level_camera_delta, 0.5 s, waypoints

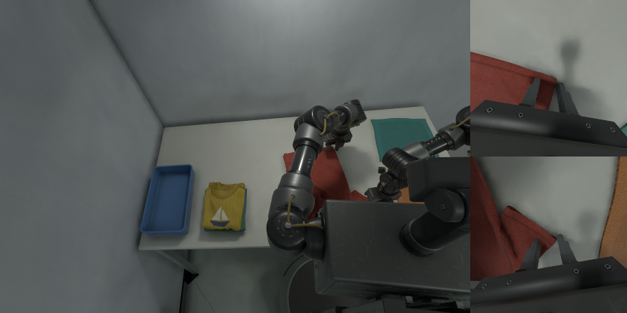R 425 1061 419, -5 100 -1, 99 5 12, 34. L 318 1061 709, -6 100 3, 99 5 12, 34. Base. Camera 1074, -12 83 55, 99 14 0

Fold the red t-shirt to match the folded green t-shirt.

R500502500500500500495 L500503500499500500495 B500500500
